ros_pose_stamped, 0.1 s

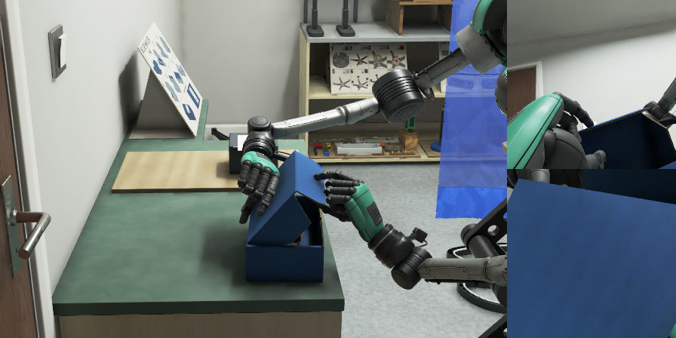R 585 11 90, 34 61 -71, -35 79 51, 57, tips 17 -3 124, 15 94 125, 6 44 74, -10 40 66, -22 39 59. L 455 2 126, 84 -54 -2, -2 1 -100, 18, tips 15 -28 124, 15 -79 125, 7 -43 70, -10 -42 60, -22 -40 54. Base. Camera 592 1365 682, -1 -94 -35, -100 1 -1
right_pose: {position: {x: 0.5851, y: 0.0108, z: 0.0901}, orientation: {x: -0.115, y: 0.918, z: 0.306, w: 0.225}}
right_gripper: {position: 0.0574}
right_thumb: {thumb_x: 0.0169, thumb_y: -0.0035, thumb_z: 0.1237}
right_index: {index_x: 0.0149, index_y: 0.0943, index_z: 0.1251}
right_middle: {middle_x: 0.0063, middle_y: 0.0436, middle_z: 0.0740}
right_ring: {ring_x: -0.0098, ring_y: 0.0404, ring_z: 0.0658}
right_little: {little_x: -0.0215, little_y: 0.0391, little_z: 0.0593}
left_pose: {position: {x: 0.4546, y: 0.0024, z: 0.1261}, orientation: {x: -0.346, y: 0.627, z: -0.613, w: 0.334}}
left_gripper: {position: 0.0183}
left_thumb: {thumb_x: 0.0149, thumb_y: -0.0275, thumb_z: 0.1237}
left_index: {index_x: 0.0153, index_y: -0.0787, index_z: 0.1251}
left_middle: {middle_x: 0.0067, middle_y: -0.0429, middle_z: 0.0696}
left_ring: {ring_x: -0.0100, ring_y: -0.0419, ring_z: 0.0596}
left_little: {little_x: -0.0221, little_y: -0.0403, little_z: 0.0540}
base: {forward: 0.0000, left: 0.0000, turn_left: 0.000}

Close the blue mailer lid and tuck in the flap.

right_pose: {position: {x: 0.5838, y: 0.0102, z: 0.0886}, orientation: {x: -0.131, y: 0.919, z: 0.298, w: 0.224}}
right_gripper: {position: 0.0578}
right_thumb: {thumb_x: 0.0164, thumb_y: -0.0035, thumb_z: 0.1239}
right_index: {index_x: 0.0149, index_y: 0.0944, index_z: 0.1251}
right_middle: {middle_x: 0.0063, middle_y: 0.0441, middle_z: 0.0734}
right_ring: {ring_x: -0.0098, ring_y: 0.0398, ring_z: 0.0651}
right_little: {little_x: -0.0212, little_y: 0.0390, little_z: 0.0589}
left_pose: {position: {x: 0.4494, y: 0.0038, z: 0.1104}, orientation: {x: -0.421, y: 0.664, z: -0.557, w: 0.269}}
left_gripper: {position: 0.0237}
left_thumb: {thumb_x: 0.0150, thumb_y: -0.0237, thumb_z: 0.1243}
left_index: {index_x: 0.0149, index_y: -0.0802, index_z: 0.1250}
left_middle: {middle_x: 0.0066, middle_y: -0.0439, middle_z: 0.0736}
left_ring: {ring_x: -0.0100, ring_y: -0.0409, ring_z: 0.0636}
left_little: {little_x: -0.0211, little_y: -0.0383, little_z: 0.0570}
